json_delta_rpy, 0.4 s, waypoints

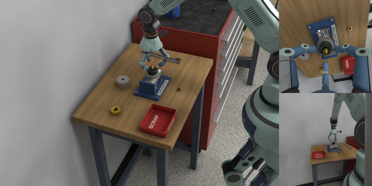R 441 -259 124, 0 0 -100, -26 97 0, 53, tips 0 -35 136, 30 17 136, -30 17 137. Base. Camera 538 982 1054, -2 -75 -66, -100 7 -5

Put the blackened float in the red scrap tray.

{"arm": {"position": {"x": -0.5, "y": 0.3, "z": -35.9}, "thumb": {"thumb_x": 0.0, "thumb_y": -0.3, "thumb_z": 0.8}, "index": {"index_x": 0.5, "index_y": -0.1, "index_z": 0.0}, "middle": {"middle_x": -0.3, "middle_y": -0.3, "middle_z": 0.1}}, "base": {"forward": 0.1, "left": 0.0, "turn_left": 0.0}}
